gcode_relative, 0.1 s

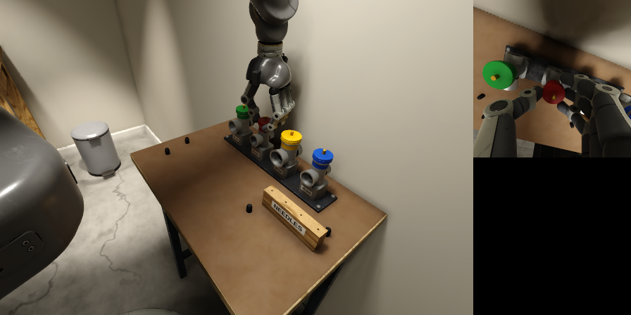R 660 -1 137, 4 -2 -100, 0 -100 2, 36, tips 0 -28 175, 30 22 177, 0 31 179, -30 22 177. Camera 118 -279 458, 65 45 -61, 58 -81 3

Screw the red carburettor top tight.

G91 G1 X0.3 Y0.4 Z-0.8 A0.1 B0.0 C-12.8 S20.9
M100 (thumb) 0.0 -0.9 0.9
M100 (middle) 0.0 1.2 0.1
M100 (ring) 0.0 1.2 0.0
